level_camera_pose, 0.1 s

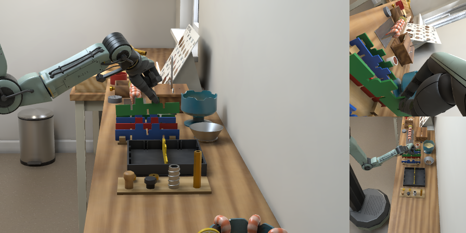R -57 447 1817, 53 84 14, 0 -17 99, 0, tips 19 45 148, 22 63 150, 8 54 76, -14 51 68. Camera 591, 0 27 96, 100 -2 0
R486612704553584514500483599000t500500500i500500500m500500500r500500500

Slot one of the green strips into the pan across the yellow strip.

R487610698552584514500483599000t501512496i502489496
